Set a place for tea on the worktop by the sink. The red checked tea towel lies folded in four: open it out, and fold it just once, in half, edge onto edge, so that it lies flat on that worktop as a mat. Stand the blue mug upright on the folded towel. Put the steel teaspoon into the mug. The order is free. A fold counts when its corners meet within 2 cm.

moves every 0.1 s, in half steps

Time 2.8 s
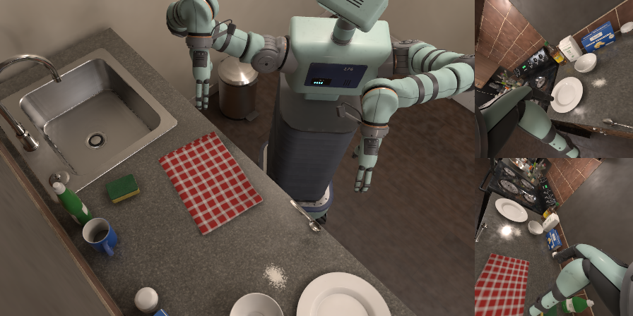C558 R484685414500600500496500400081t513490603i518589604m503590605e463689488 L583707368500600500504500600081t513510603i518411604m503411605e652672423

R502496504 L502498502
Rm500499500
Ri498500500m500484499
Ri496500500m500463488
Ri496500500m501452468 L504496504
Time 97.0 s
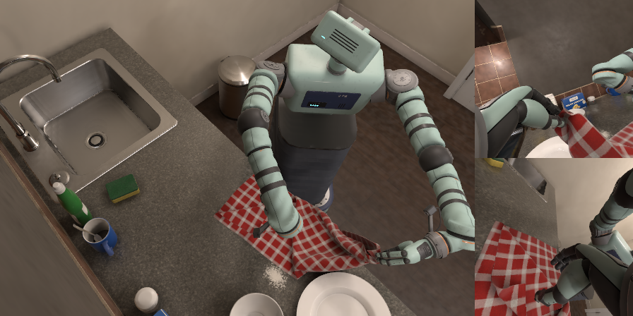C558 R530765368505600506475496597052t513507605i518571605m504571605e517712411 L598731321427568507557555561000t512468606i518456606m504457608e656738399

R491486586e415472539
R489500596
R491508592
R492510580
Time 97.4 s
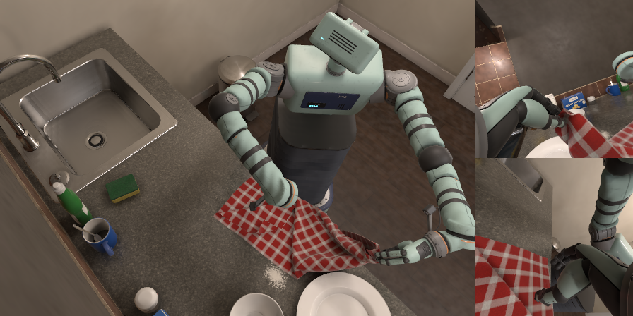C558 R528766387505600505474496597051t513507605i518571605m504571605e497709421 L598731321427568507557554561000t512468606i518456606m504457608e656739398

R494518568502500500500
R496522558
R495520546
R497516534
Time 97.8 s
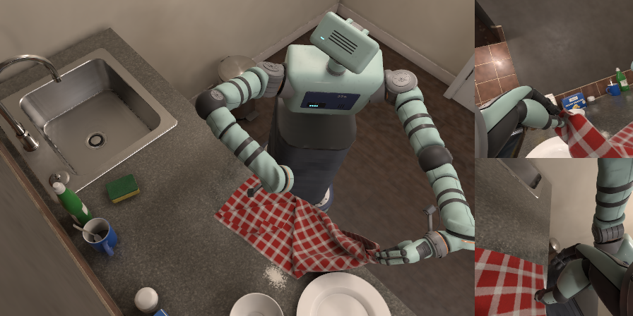C558 R527770398505600505474496597051t513507605i518571605m504571605e487712426 L598731321427568507557555561000t512468606i518456606m504457608e656739399

R499508520
hold
hold
R502498502
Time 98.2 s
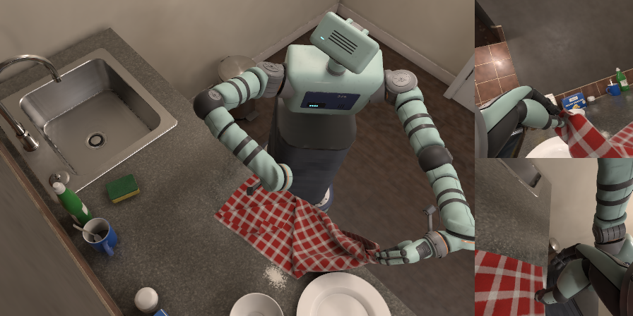C558 R527771399505600506474496597051t513507605i518571605m504571605e485713427 L598731321427568507557554561000t512468606i518456606m504457608e656739398

hold
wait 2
R502496500
hold
hold
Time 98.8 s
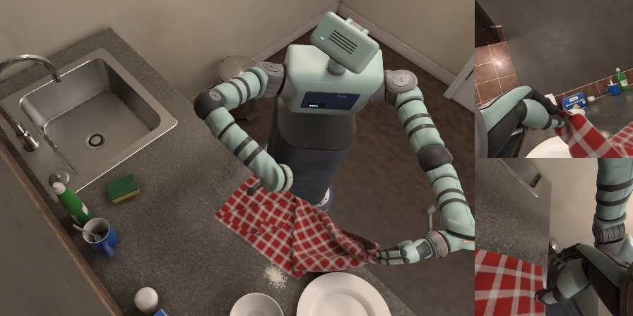C558 R527771399505600506474496597051t513507605i518571605m504571605e486713426 L598731321427568507557554561000t512468606i518456606m504457608e656739398

hold
R500516502496500498500
R500534500494500494500
R500538500
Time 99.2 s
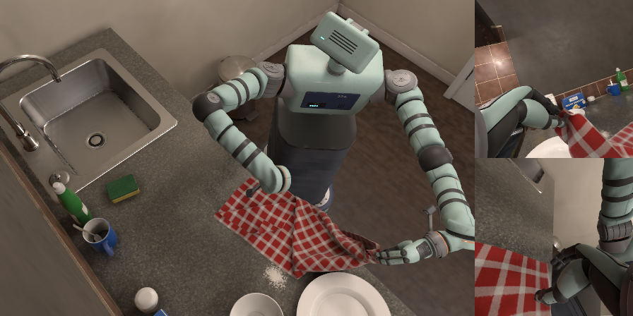C558 R527775399507600504474498597051t513507605i518571605m504571605e484715426 L598731321427568507557555561000t512468606i518456606m504457608e656739398

R500534502496502498500
R502526502
R502516502
R502506504
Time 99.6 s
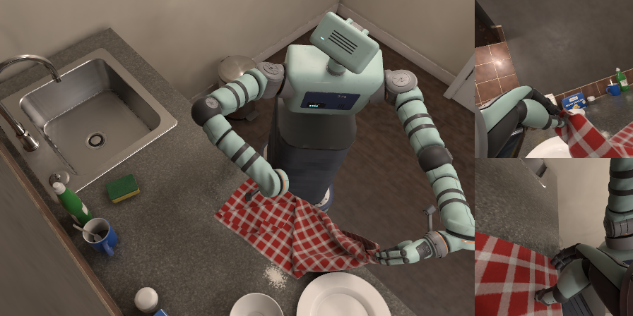C558 R527782399508600502475500597052t513507605i518571605m504571605e483719425 L598731321427568507557554561000t512468606i518456606m504457608e656739398

hold
R500500502
hold
Rt500500499
Ri500501500
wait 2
Ri500501501
hold
Rt500500501
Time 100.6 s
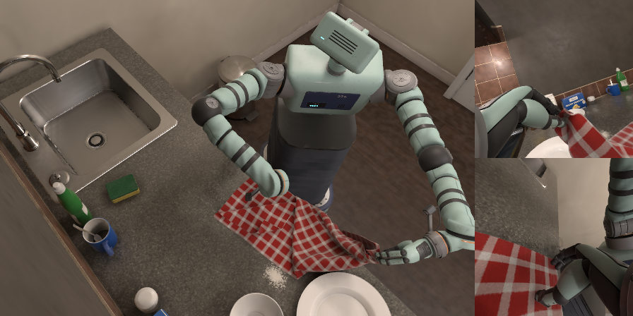C558 R527782399508600502475500597052t513507604i517571606m504571605e483719425 L598731321427568507557555561000t512468606i518456606m504457608e656739398

R500502504
hold
Rt500503500i501500500m500497500
R502500502t500504500i500497500m500495500
hold
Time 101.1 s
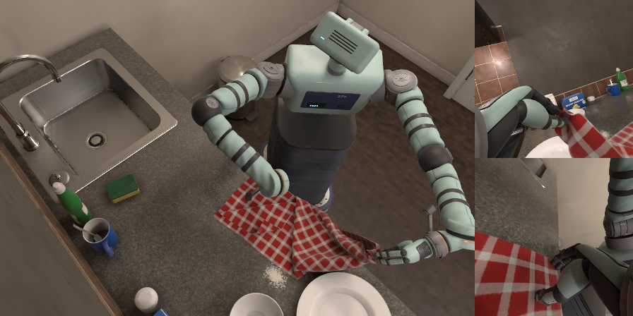C558 R527782399508600503475499597049t513509605i518571606m504569605e483719425 L598731321427568507557555561000t512468606i518456606m504457608e656739398

R500500502t500504500m500495500
Rt500504500m500495500
Rt500504500i500496500m500495500
Rt500504500m500495500
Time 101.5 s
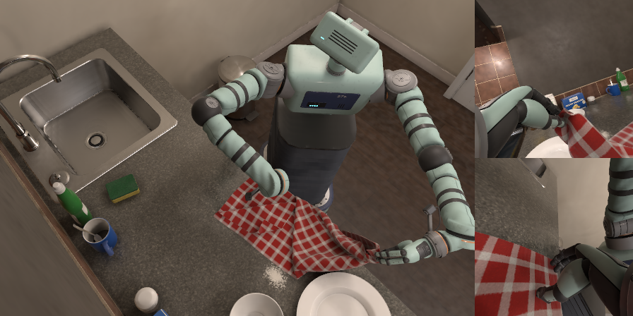C558 R527782399508600503475500597043t513512605i518570606m504564605e483719425 L598731321427568507557555561000t512468606i518456606m504457608e656739398

Rt500504500m500495500
Rt500504500i500496500m500495500
Rt500505500m500495500
Rt500505500i500495500m500495500
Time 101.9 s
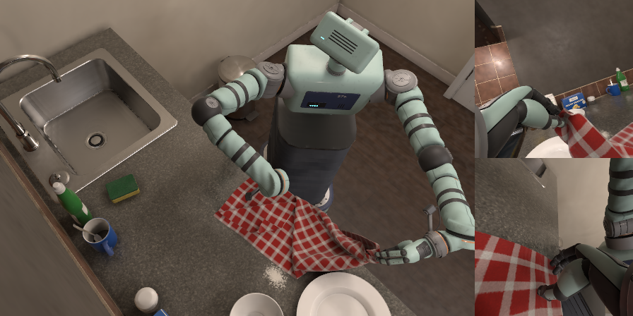C558 R527782399508600502475500597035t513515605i518568606m504557605e483719425 L598731321427568507557555561000t512468606i518456606m504457608e656739399

Rt500505500m500495500
Rt500506500i500495500m500495500
Rt500506500i500494500m500495500
Rt500506500i500494500m500495500
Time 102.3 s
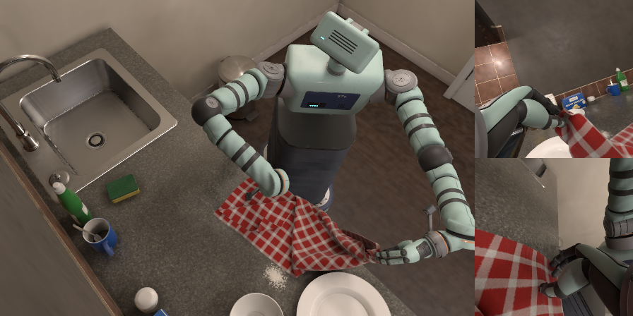C558 R527782399508600502475500597026t512520605i517565606m504552605e483719425 L598731321427568507557555561000t512468606i518456606m504457608e656739398

Rt500506500i500494500m500495500
Rt500507500i500493500m500495500
Rt501507499i500493499m500494499
Rt501508499i500492499m500494499
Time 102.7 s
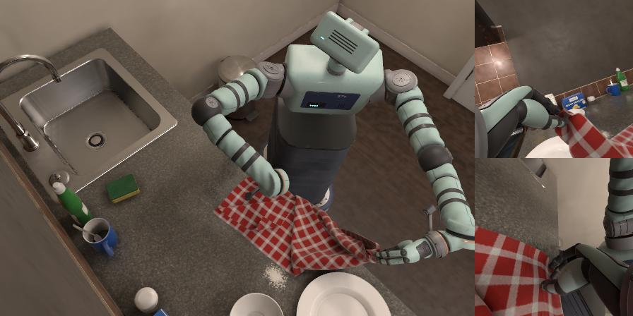C558 R527782399508600502475500597015t512525605i517560606m504546605e483719425 L598731321427568507557555561000t512468606i518456606m504457608e656739399

Rt501508499i500492499m500495500
Rm500496501
Rt500505500i500495500m500496500
Rt500505500i500495500
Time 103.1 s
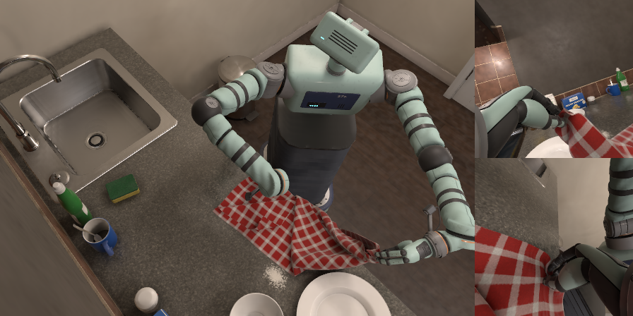C558 R527782399508600502475500597003t513532605i517553605m504540606e483719425 L598731321427568507557555561000t512468606i518456606m504457608e656739399

Rt500506500i500495500
R500502502t500507499i500495500
Rt500508499i500495500
Ri500494500
